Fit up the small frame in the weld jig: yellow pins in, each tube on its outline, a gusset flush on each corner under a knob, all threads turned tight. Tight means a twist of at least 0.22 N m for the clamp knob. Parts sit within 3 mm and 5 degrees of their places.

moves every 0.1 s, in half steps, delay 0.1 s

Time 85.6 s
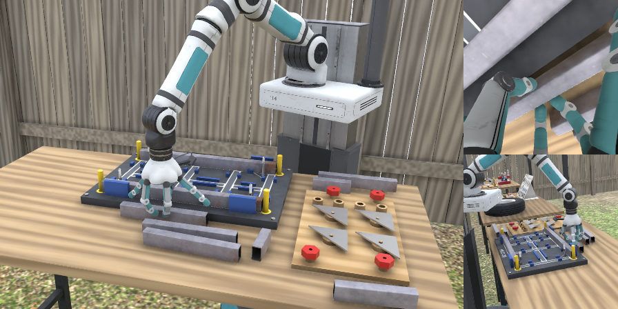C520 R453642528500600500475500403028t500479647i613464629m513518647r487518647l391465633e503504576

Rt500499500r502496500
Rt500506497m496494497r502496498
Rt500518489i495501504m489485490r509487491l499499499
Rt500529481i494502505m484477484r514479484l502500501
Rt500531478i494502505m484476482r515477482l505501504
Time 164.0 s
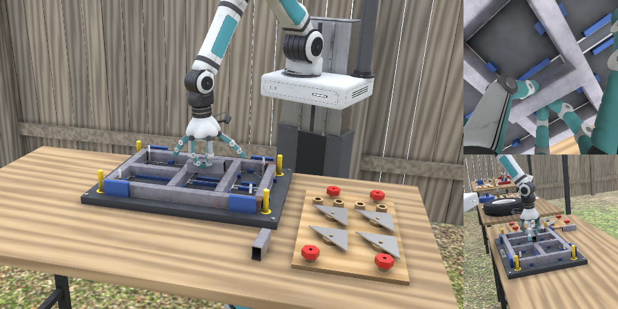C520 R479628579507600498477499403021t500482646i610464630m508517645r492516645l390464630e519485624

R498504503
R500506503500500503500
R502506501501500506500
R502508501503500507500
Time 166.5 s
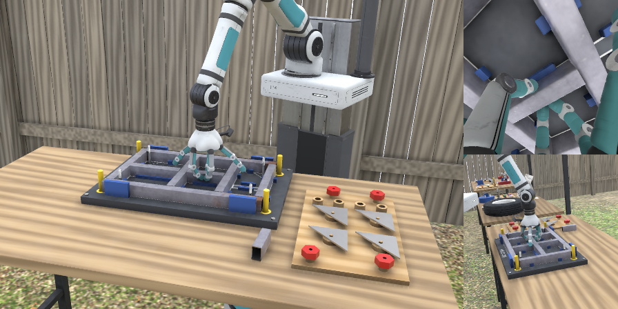C520 R480638578501600500477500403025t500479646i610464630m509518646r491518645l390464630e517490619

Rt500497500m502502500r498503500
R500494503t500492499i502500499m507506500r493507500l498499499
R500480503t500487500i504499498m511509500r490510501l496499498
R502462501t500490501i501500500m509507501r492507502l499500501
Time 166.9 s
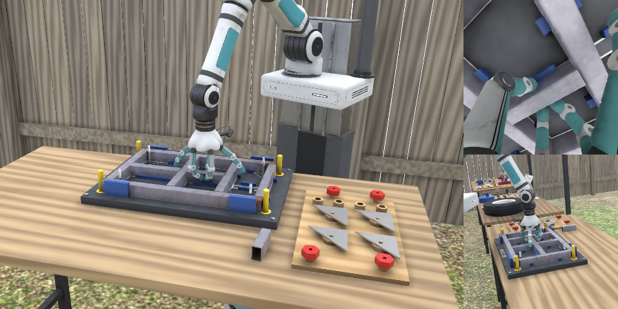C520 R480637579501600500477500403035t500474646i609464631m513522646r487522645l390464631e518489620

R505440493t500495501i500500501m505504501r495503501l499500500
R509426480500496500500i501500499l499500499
R525436444500480500500r499500500
R542458407500462500500
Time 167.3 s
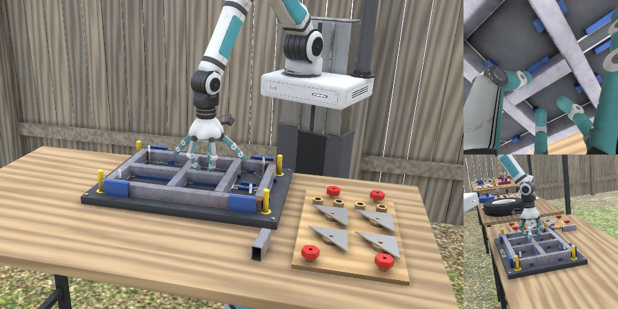C520 R481624575500600500480500402051t500466647i611464630m519527646r481527646l388464630e525482622

R550478388500450500500
R553488388498442499500i500500501
R552494389498438499500i500500501
R552496389498436499500i500499500
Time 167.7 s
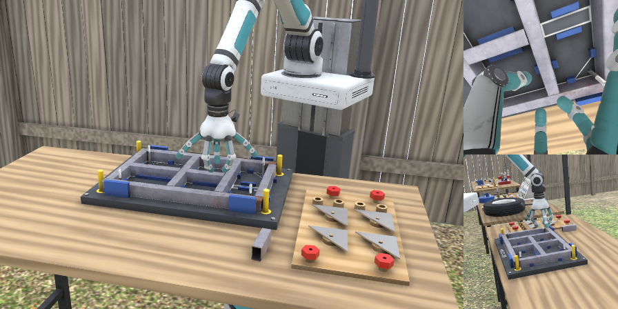C520 R492620550501600500519500402051t500466647i613463629m519527646r481527646l388464629e531487612

R552500389498438499500
R552504389497438500500
R549510390497438500500i502500498
R549514390497438500500
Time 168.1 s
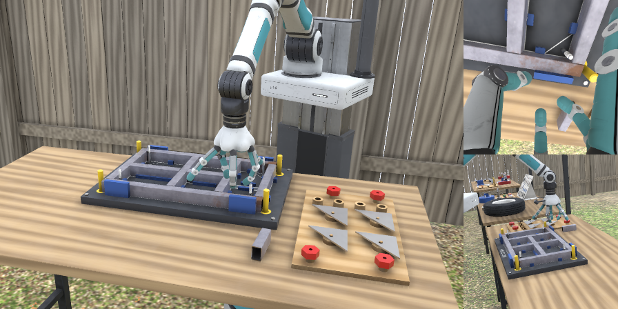C520 R504620525500600500563500422051t500466647i610464632m519527646r481527646l387464629e536499599

R550520391498438499500i504499496
R550526396498442499500
R543536408497456500500
R534546424497470500500
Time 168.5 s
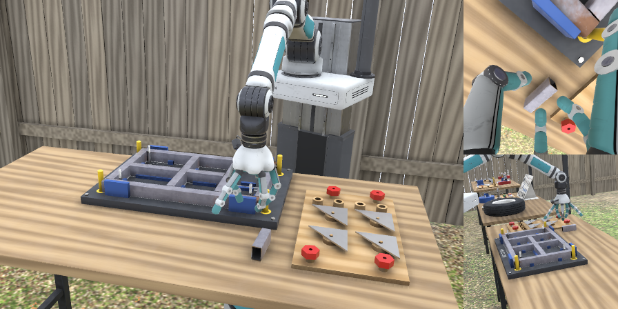C520 R514626501501600501591500458051t500466647i611464631m519527646r481527646l387464629e540520587

R520546455497484500500i503499497
R506540485
R498522499
hold
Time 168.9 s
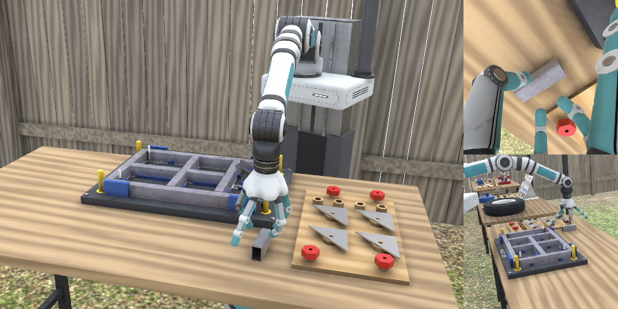C520 R518636492500600500595500468051t500466647i611464630m519527646r481527646l387464629e541532583

hold
hold
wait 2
R499496504
hold
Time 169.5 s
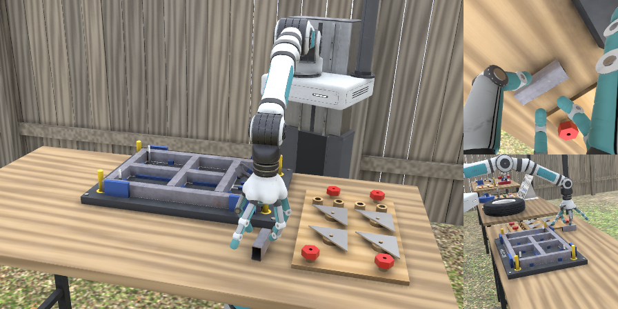C520 R518636492500600500594500467051t500466647i612464630m519527646r481527646l387464629e541532583

R499496504
hold
hold
R499506504t500504500i501500499m498498500r501498500
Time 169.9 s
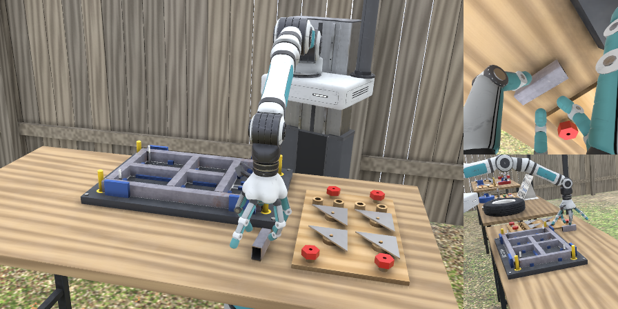C520 R518636492500600500594500467051t500466647i612464630m519527646r481527646l387464629e541532583

R499514504t500505500m497496500r502497500
R500520503t500505500
R500520503t500505500m497496500r503497500
R500520503t500505500m497496500r503497500
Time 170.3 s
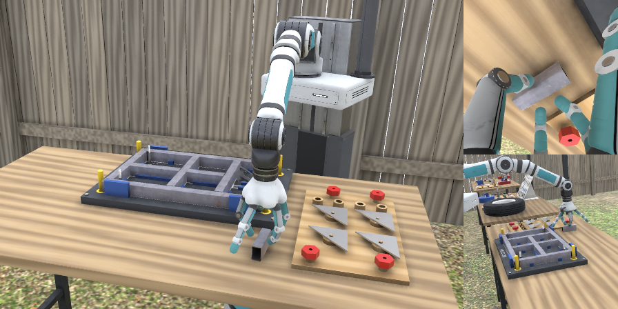C520 R518640492500600500594500467041t500472647i610464631m516523647r483524646l387464629e541535583

R499516504t500505500m497496500r503497500
Rt500505500m497496500r502496500
R500500503t500505500m497496500r502496500
R500498503t500505500m497496500r502496500
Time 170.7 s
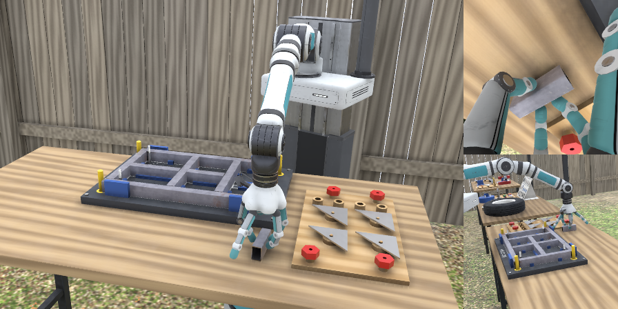C520 R518643492500600500594500467029t500479647i610464631m513518647r486519646l387464629e541537582

Rm497495500r503496500
Rt500500499m500499499r503496500
Rt500507497m497494497r503496498l500500501
Rt500520489i499500500m490485491r509488492l502500502
Rt500531480i497501503m484478484r514480485l505501505
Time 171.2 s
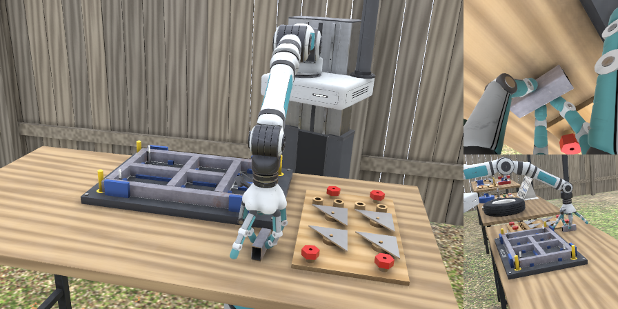C520 R518643492500600500594500467024t500481647i610464632m511517647r489517646l387464629e541537582

Rt500533476i495502505m483475480r515477482l506502505
Ri495502504m486474481r513477483l506502505
R499494504i495502504m489474482r511477484l506502505
R499484504i496501503r510476484l506502505
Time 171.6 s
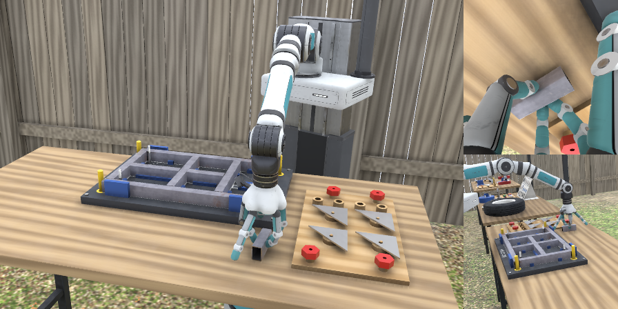C520 R518643492500600500594500467021t500482646i603467638m507517646r492517645l394466635e541537582

R499472502m490473482l506502504
R499454502r509476484l506502504
R500436507500502500500m491473482l505502503
R498420523500510500500t500531477l506502504
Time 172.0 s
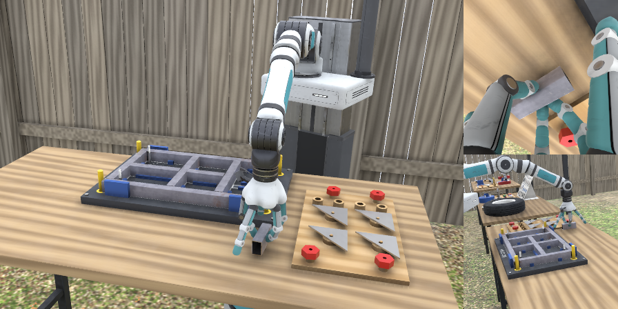C520 R518636492500600500594500467021t500482646i600467640m507517646r491517645l401468640e541530583

R496416544500520500500
R493428569500536500500m492472482r508475484l504501502
R492448590501552498500
R493464600501560498500
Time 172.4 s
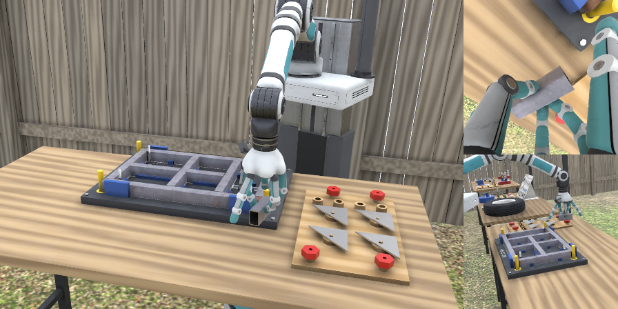C520 R517621503500600499585500448021t500482646i600467640m508516646r491516645l407470643e541506592

R492474605500562500500i499500501m492472482r507475484l502501501
R491482606500562500500
R491486609503562500500m493472483r506475485l503501501
R490492608503562500500
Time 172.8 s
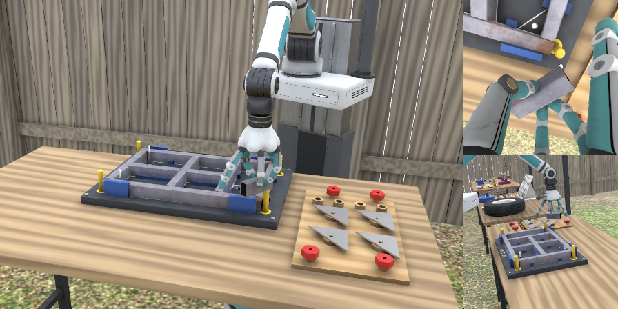C520 R515616529500600499546499411021t500482646i599468640m508516646r491516645l409471644e541489605

R491496606501562498500
R491500606501562498500m494472482r505475485l501500500
R491502606502562501500
R491508606502556501500t500532476m495472483
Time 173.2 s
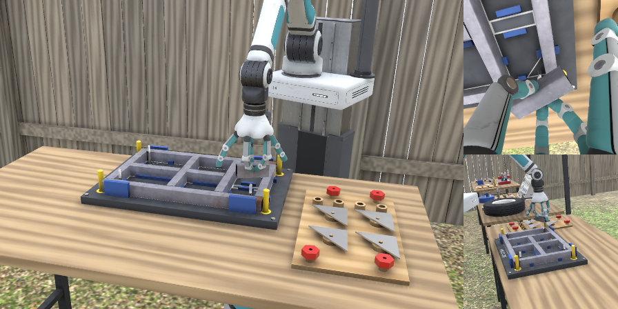C520 R513616549500600499506499400021t500482646i599468640m508516646r491516645l411471645e541479617

R491512602501548498500
R492524580501530498500m496472483r504475485
R495532555502512501500
R499534529502504501500
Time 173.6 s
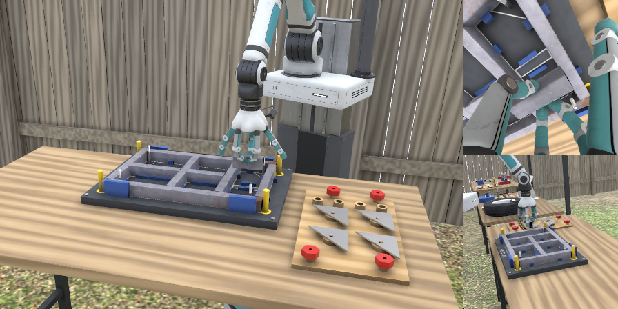C520 R512620568500600499476499403021t500481646i599467640m508516646r491516645l411471645e539476622

R500528510m497472483r503475486
R500514503
hold
Rm498471484r502475487
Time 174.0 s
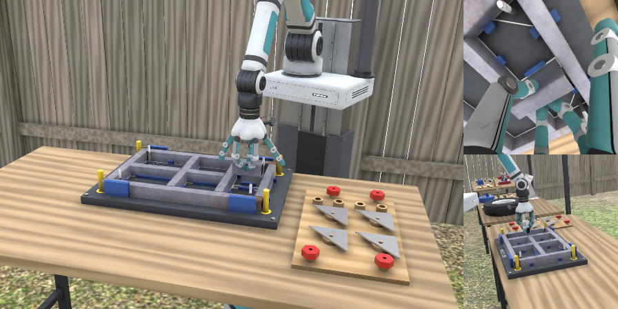C520 R512626570500600500475500403021t500481646i599467640m508516646r491516645l411471645e538478620

hold
R499498502500500497500
R496500502498498489500r501475487
R495502504497496483500
